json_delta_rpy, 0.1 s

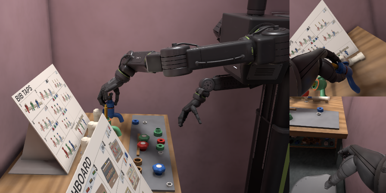R 207 -198 -25, -3 54 -84, 84 -44 -31, 81, tips 13 -10 103, 18 89 104, 3 90 105, -11 90 102, -24 88 86. L 586 -90 124, -1 -1 -100, -100 -6 1, 33, tips 12 -16 105, 21 -59 106, 5 -63 105, -8 -33 54, -18 -33 49. Camera 573 1100 570, -11 -94 -33, -99 10 3

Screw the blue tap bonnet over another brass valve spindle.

{"right": {"position": {"x": -0.1, "y": -0.6, "z": -0.2}}, "left": {"position": {"x": -0.2, "y": -1.1, "z": -0.2}, "rotation": {"roll": 0.0, "pitch": 0.1, "yaw": 0.8}, "grip": 0.22, "thumb": {"thumb_x": 0.6, "thumb_y": -1.8, "thumb_z": -0.8}, "index": {"index_x": -0.1, "index_y": 1.3, "index_z": -0.4}, "middle": {"middle_x": 0.0, "middle_y": 2.5, "middle_z": -0.5}}}
